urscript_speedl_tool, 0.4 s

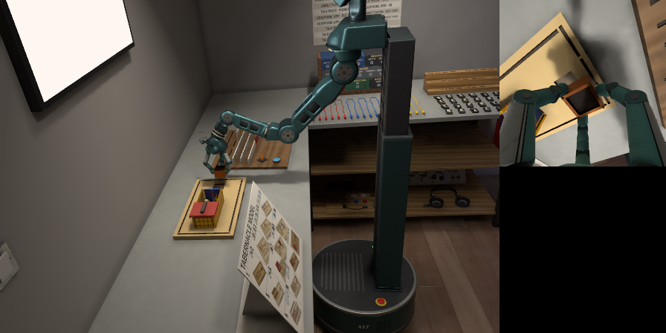R -236 901 1629, 0 100 -2, 94 1 35, 51, tips 0 -34 152, 27 16 152, -31 18 152. Base. Camera 992, -6 48 87, 99 11 0

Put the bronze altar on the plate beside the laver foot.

speedl(in_tool([-0.051, -0.054, 0.062, 0.01, 0.00, -0.08]), a=5)
rq_move(192)
set_thumb([0.000, 0.000, 0.000])
set_index([0.000, 0.000, 0.002])
set_middle([0.002, -0.002, 0.000])
set_base([0.000, 0.000, 0.000])
